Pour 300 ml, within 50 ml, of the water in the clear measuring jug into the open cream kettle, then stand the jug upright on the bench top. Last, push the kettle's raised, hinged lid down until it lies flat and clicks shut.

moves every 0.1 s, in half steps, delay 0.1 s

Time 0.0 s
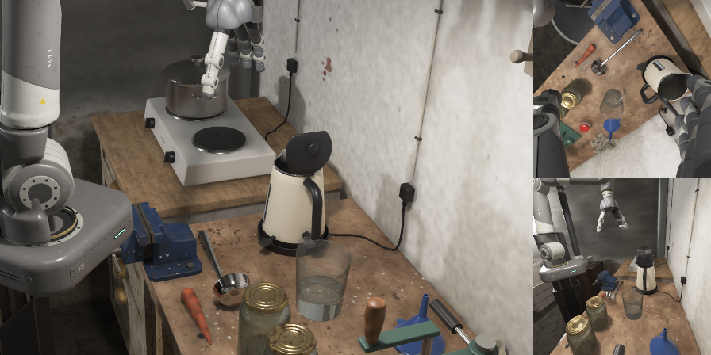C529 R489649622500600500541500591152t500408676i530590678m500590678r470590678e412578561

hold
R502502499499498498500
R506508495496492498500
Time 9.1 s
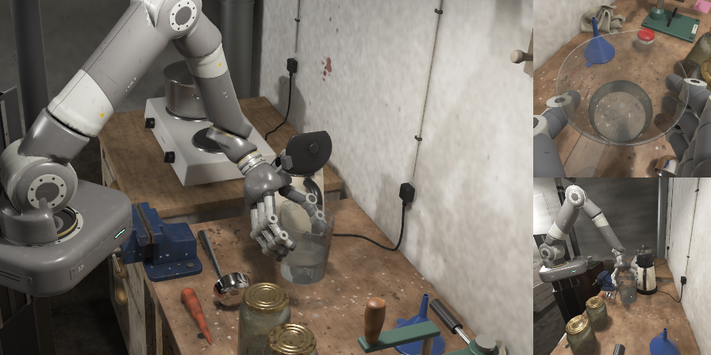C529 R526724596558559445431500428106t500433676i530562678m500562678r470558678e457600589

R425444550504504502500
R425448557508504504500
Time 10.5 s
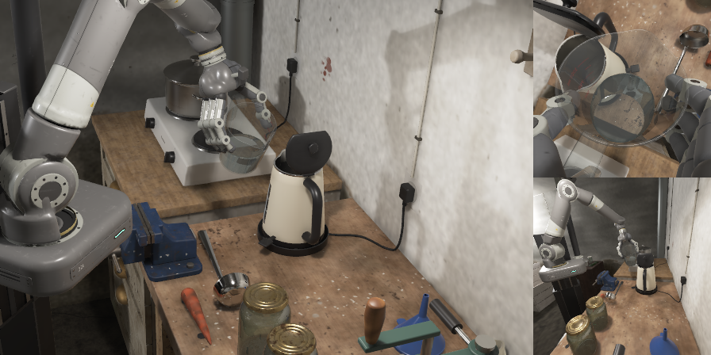C529 R499698661539590481425520437106t500433676i530562678m500562678r470558678e445593589

R554498593518500506500
R562504584514500504500
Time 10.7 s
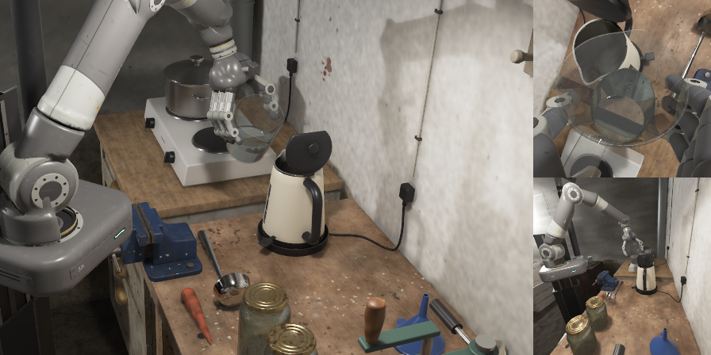C529 R504698671537592486424521439106t500433676i530562678m500562678r470558678e450598593

R564508574511500501500
R558510561508500501500
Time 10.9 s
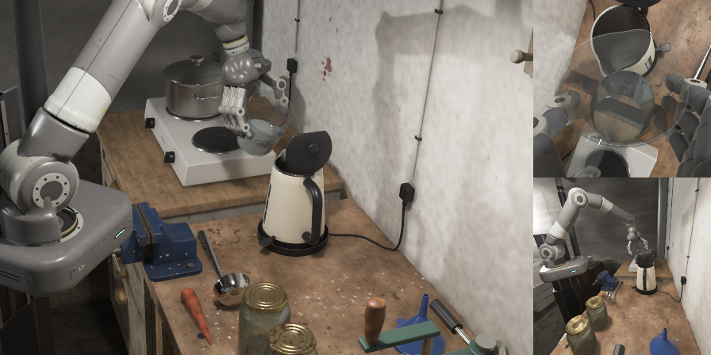C529 R511699679535593489424522440106t500433676i530562678m500562678r470558678e454603598

R548510546
R537508529504500499500
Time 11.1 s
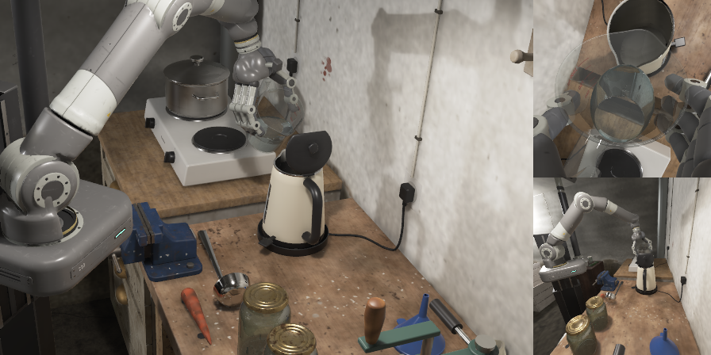C529 R515700684535593490423522440106t500433676i530562678m500562678r470558678e456606601

R525506518
R512500508
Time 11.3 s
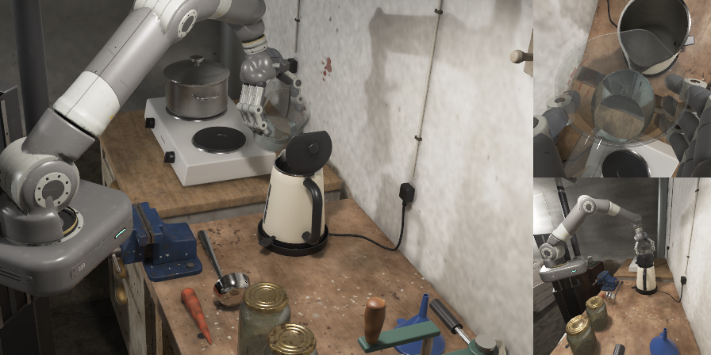C529 R519701687535593491423523440106t500433676i530562678m500562678r470558678e459611605

R503498503
hold
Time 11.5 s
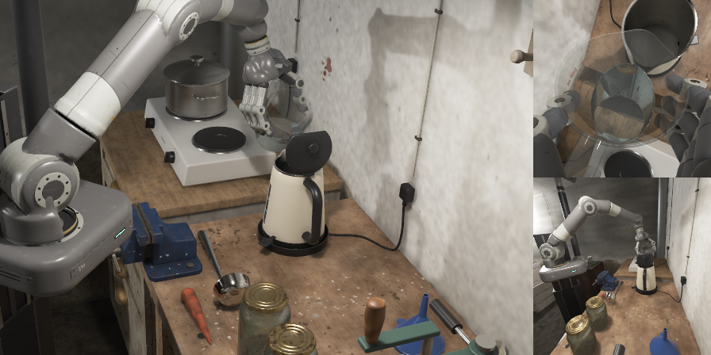C529 R520702687535593491423523440106t500433676i530562678m500562678r470558678e459612605

hold
hold
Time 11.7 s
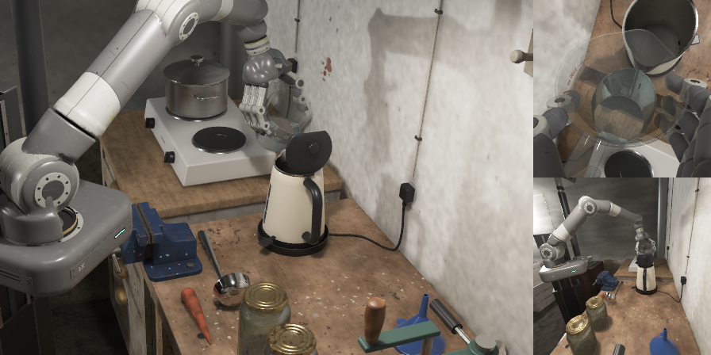C529 R520702688535593491423523440106t500433676i530562678m500562678r470558678e459612605

hold
hold
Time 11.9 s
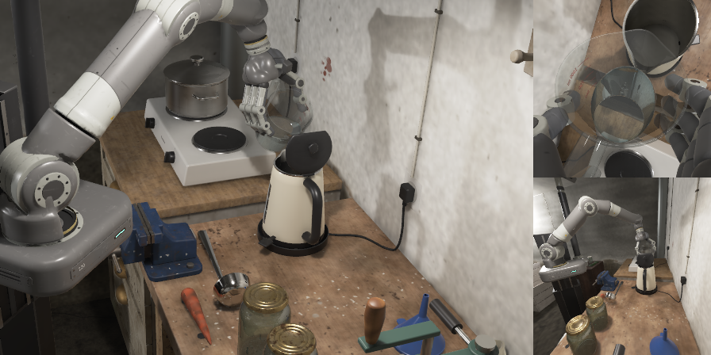C529 R520702687535593491423523440106t500433676i530562678m500562678r470558678e459612605

hold
hold
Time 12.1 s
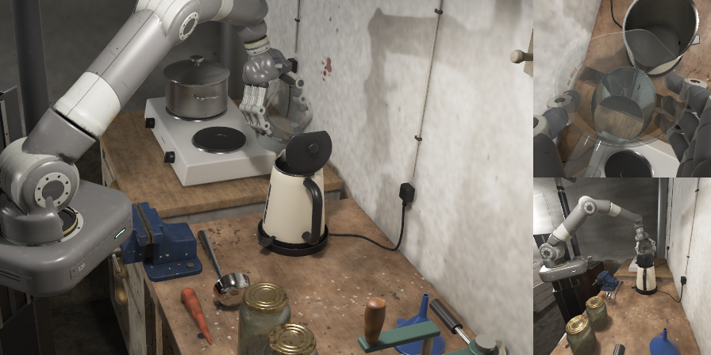C529 R520702688535593491423523440106t500433676i530562678m500562678r470558678e459612605

R499494498510500502500
R497492497518500506500
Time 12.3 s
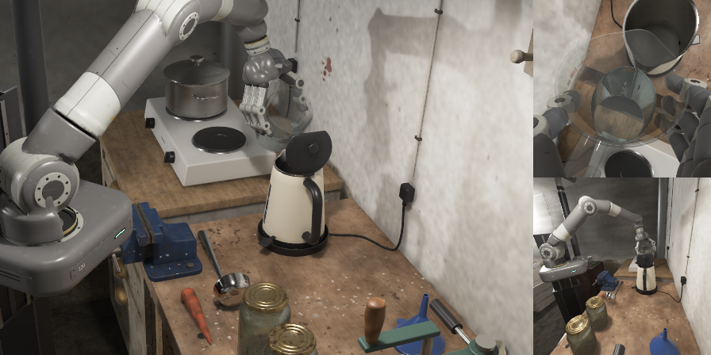C529 R520702688535594494423524441106t500433676i530562678m500562678r470558678e460611603

R498492491522500508500
R499492493525500508500
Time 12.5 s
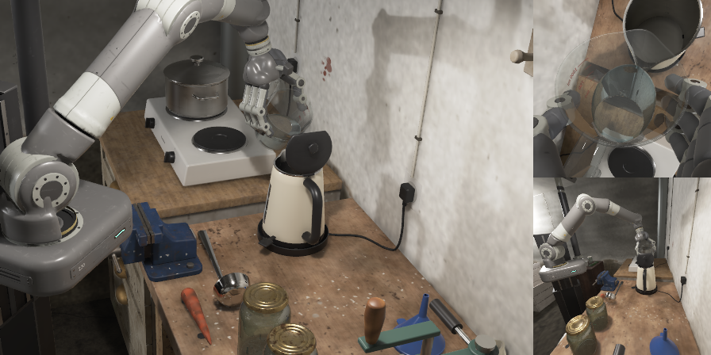C529 R520701687532595501423527443106t500433676i530562678m500562678r470558678e461609599

R499494493526500509500e521484444
R498494491525500511500
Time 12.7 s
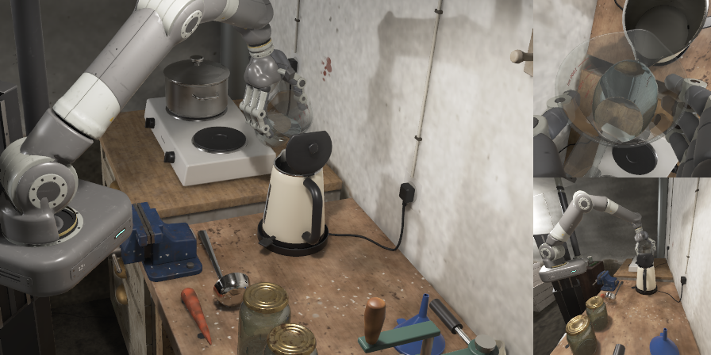C529 R520701687529595510422530445106t500433676i530562678m500562678r470558678e463607593

R501494489523500509500
R501494489522500508500
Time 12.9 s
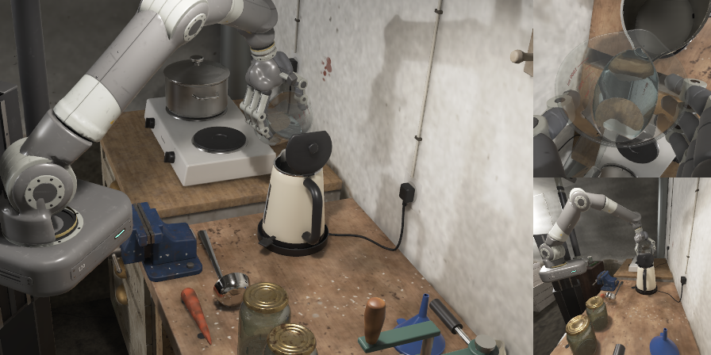C529 R520701686526595518421531448106t500433676i530562678m500562678r470558678e465605587

R501490489520500509500
R504486489520500509500
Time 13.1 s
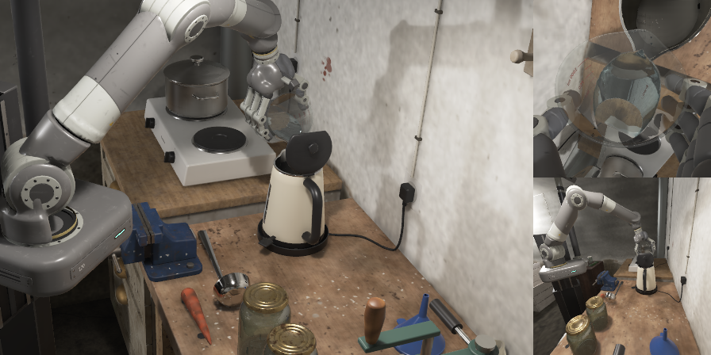C529 R520700685523594525420533451106t500433676i530562678m500562678r470558678e466604582

R502486490515500506500
R501490494510500502500
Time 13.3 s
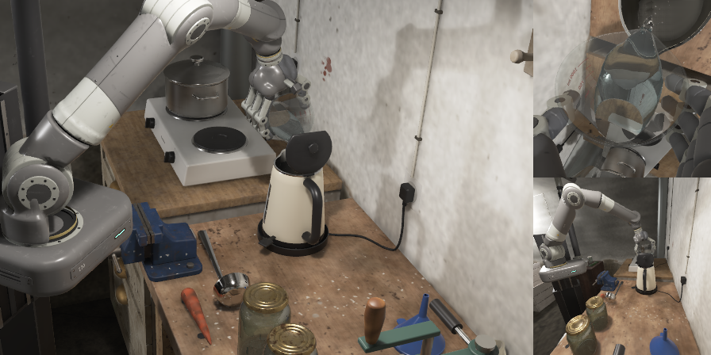C529 R520699685521593530419534452106t500433676i530562678m500562678r470558678e466604579

R499494498507500502500
R499496496505500503500
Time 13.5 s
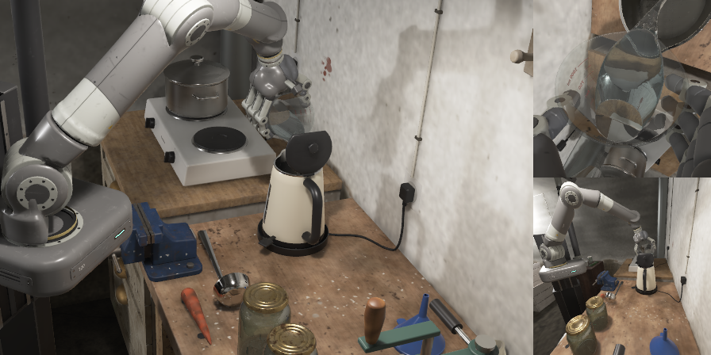C529 R520699685520592533418534454106t500433676i530562678m500562678r470558678e467603576

R501494494505498503500
hold
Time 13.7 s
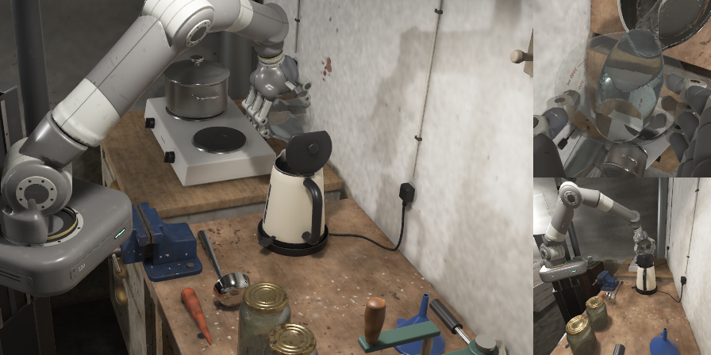C529 R520699684519592534418534454106t500433676i530562678m500562678r470558678e467603576

R500494497504500502500
R500494497
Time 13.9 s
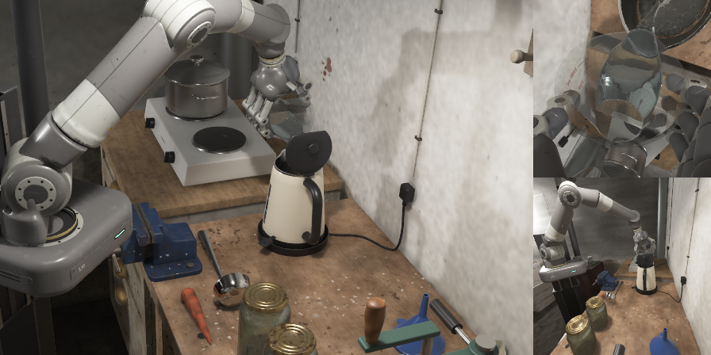C529 R521698684518592536418534454106t500433676i530562678m500562678r470558678e468603574

R501494494506500501500
R499494496507500502500
